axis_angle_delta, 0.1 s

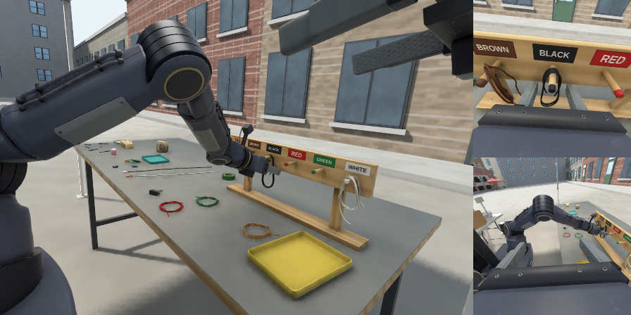R 389 -164 1199, -11 97 -24, 99 11 -1, 110. L 725 270 940, 92 10 -38, 11 -99 0, 56. Camera 186 -308 1152, 56 80 -22, 82 -57 5

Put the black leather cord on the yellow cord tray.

right position: 0.0 0.0 0.0; rotation: -0.58 -0.73 0.37 0.1
left position: 0.0 0.0 0.0; rotation: 0.41 -0.91 0.01 0.5; gripper: 1.6
